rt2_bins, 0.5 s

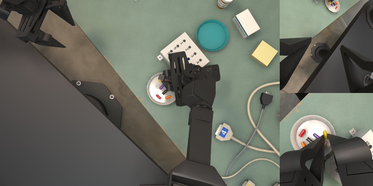R 387 -203 31, -18 34 -92, 59 79 18, 8. L 273 62 182, 9 -60 -80, -86 -45 23, 66. Camera 258 -217 877, 5 5 -100, 69 -72 0

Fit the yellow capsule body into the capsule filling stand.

0 134 130 162 138 66 145 224 128 128 128 128 128 128 0
